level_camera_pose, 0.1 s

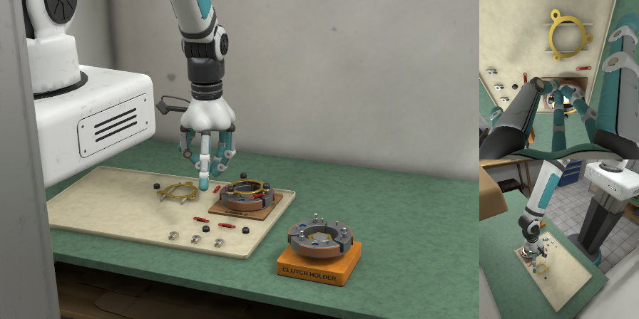R -72 590 1457, 0 100 -1, 97 0 25, 6, tips 0 -11 147, 109 -35 133, 7 8 147, -7 9 147, -112 -36 130. Base. Camera 667, -1 37 93, 100 2 0
R482647614500600499597500525006t500500500i500500500m500500500r500500500l500500500 B500500500

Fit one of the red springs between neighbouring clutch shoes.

R483647622500600500600500496005i504499496m499499499r501500499l499500499
